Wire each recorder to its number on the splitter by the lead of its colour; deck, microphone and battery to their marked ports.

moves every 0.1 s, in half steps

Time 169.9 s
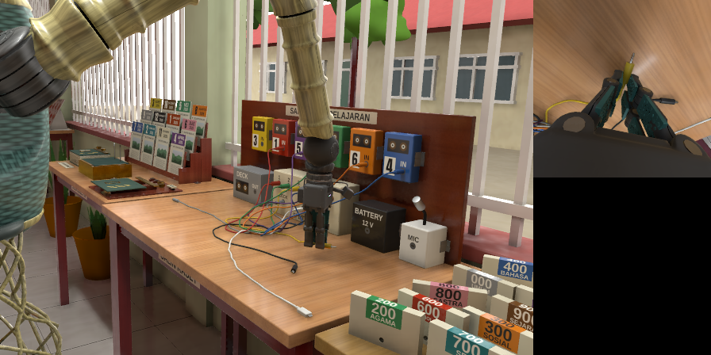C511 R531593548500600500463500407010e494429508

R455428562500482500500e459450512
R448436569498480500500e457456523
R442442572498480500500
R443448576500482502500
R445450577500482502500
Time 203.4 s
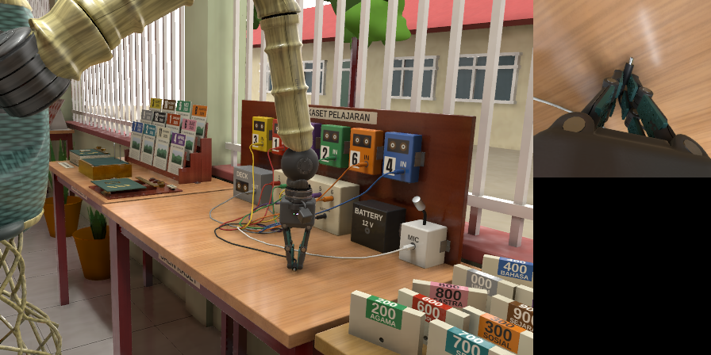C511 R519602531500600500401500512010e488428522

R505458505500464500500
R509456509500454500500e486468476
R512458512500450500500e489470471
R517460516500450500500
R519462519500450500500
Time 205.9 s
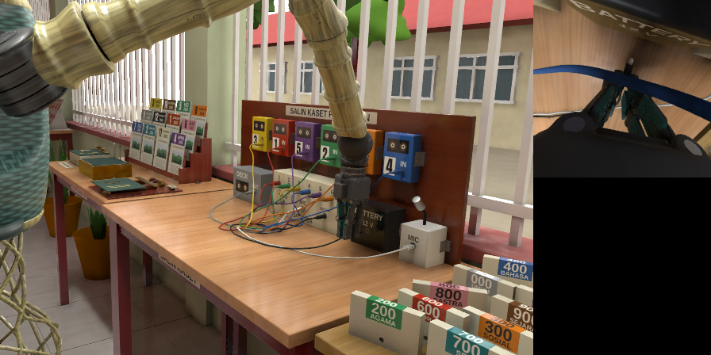C511 R555593561499600499556500417010e507447496

R510498511
hold
R500498500
hold
R498498500500498500500
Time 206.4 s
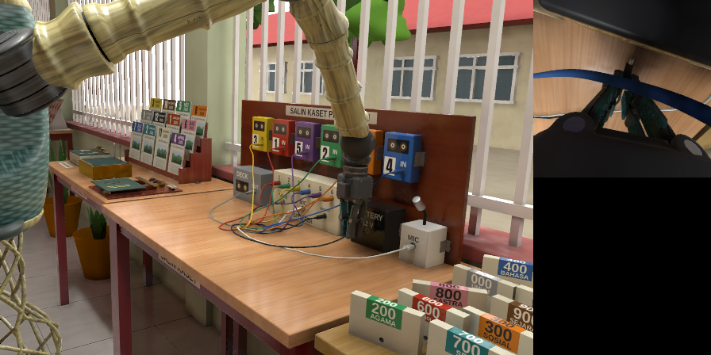C511 R557593562500600499557500418010e507448497

hold
R503500504
R510502513502500498500
R513502516
R512498514
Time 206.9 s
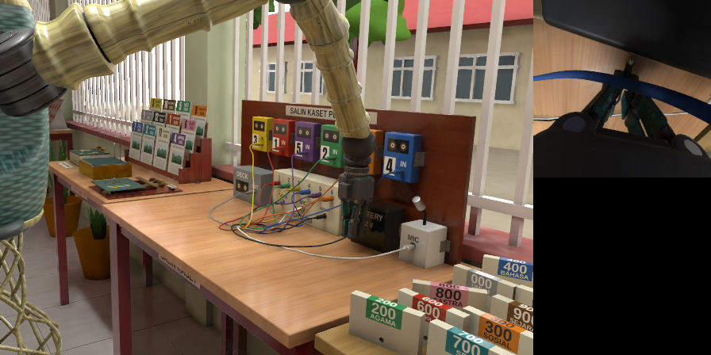C511 R558594564501600500558500419010e507449498

R512498510
R512498510
R514500512
R516500514
R517500516
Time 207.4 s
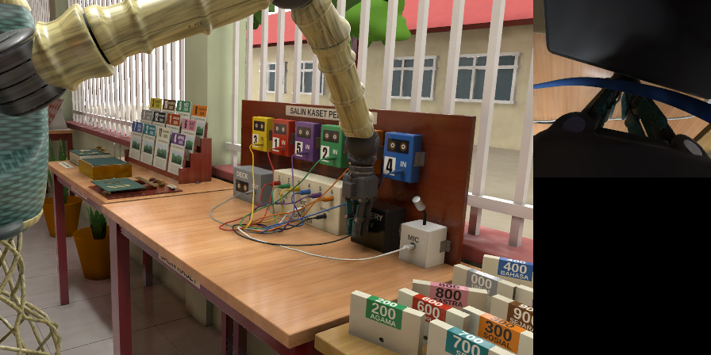C511 R561593566500600500558500418010e508451499

R516500514
R512498510
R498498502502500498500
R493498497
R491498497
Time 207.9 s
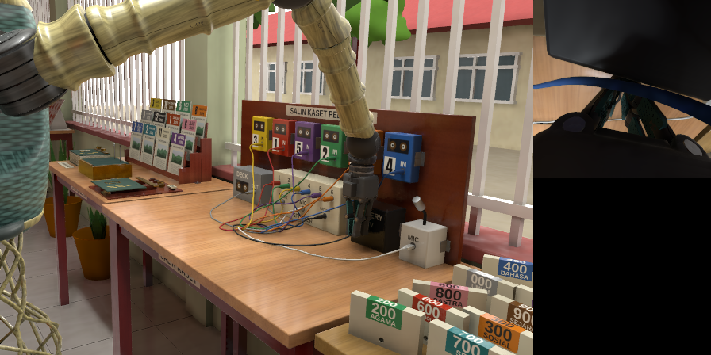C511 R561593566501600500557500418010e508450500

hold
R493498497
hold
R498498500500500500500
hold
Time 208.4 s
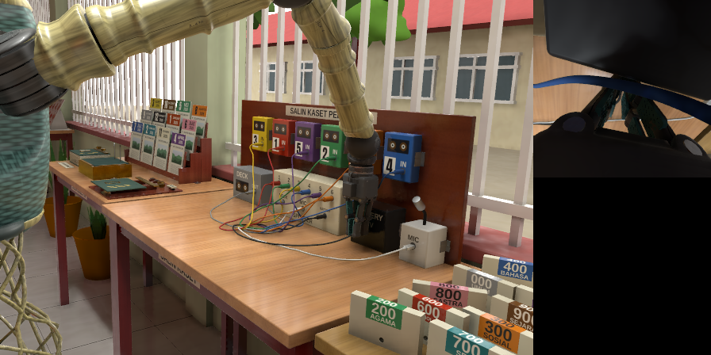C511 R561593566501600500558500418010e508451500

hold
hold
R498498498500500500515
hold
hold
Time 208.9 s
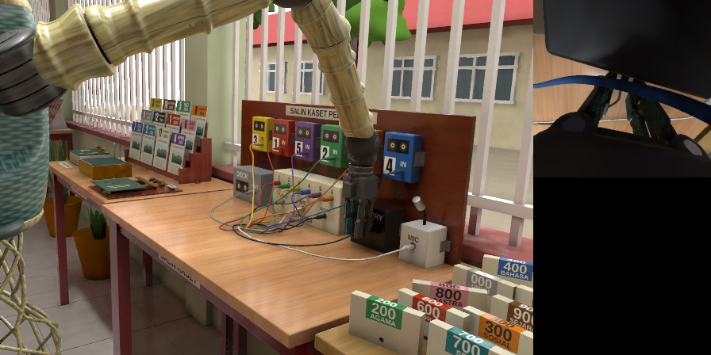C511 R561593566501600501557500418025e508451499

hold
R496496499
R487490492
R473480484
R457466472
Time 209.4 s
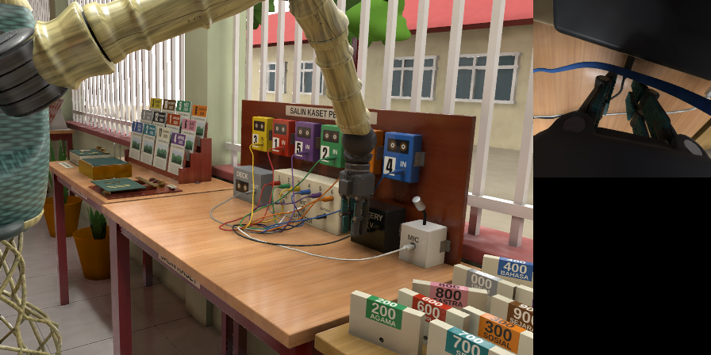C511 R557590563501600501557500418025e507447498

R446452464500500502540
R437442459498500502540
R434436456498500500540e465426455
R437430457498500500540
R439426457498500502540
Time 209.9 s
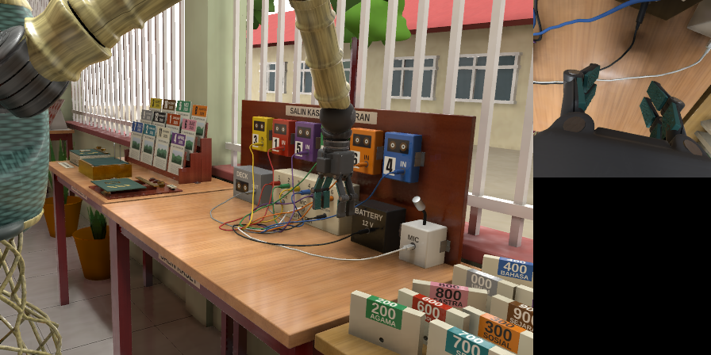C511 R541574552501600501557500418080e498428487

R439426459498500502534
R441428461
R446434464e456446450
R455446471e464458453
R471464480
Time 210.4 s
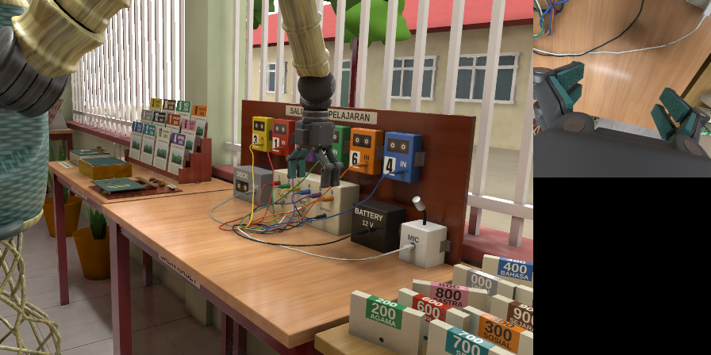C511 R527557542501600500557500418111e486412474

R486480488
R493492495
R498498500500500500500
hold
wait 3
R498498502
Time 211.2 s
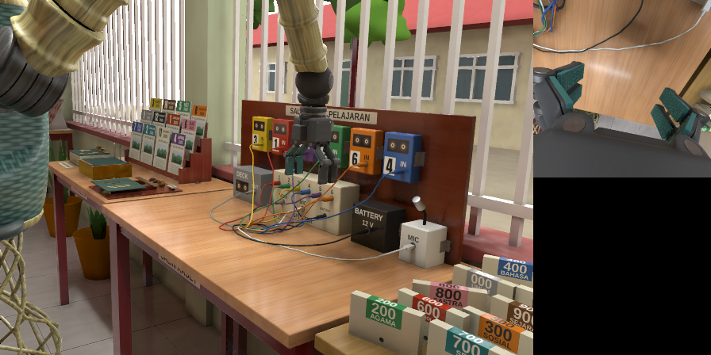C511 R526556541500600500557500418111e484410471

hold
hold
hold
hold
hold
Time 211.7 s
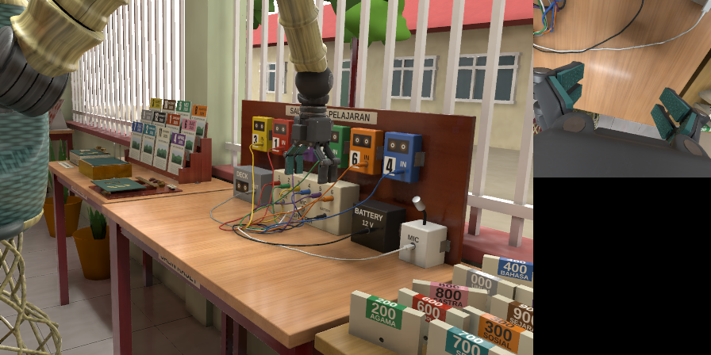C511 R526555541500600500557500418111e484409472

hold
hold
hold
hold
hold
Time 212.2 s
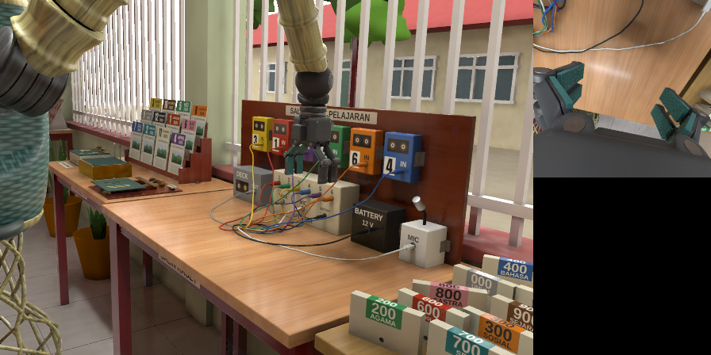C511 R526555541500600500557500418111e484409472

done
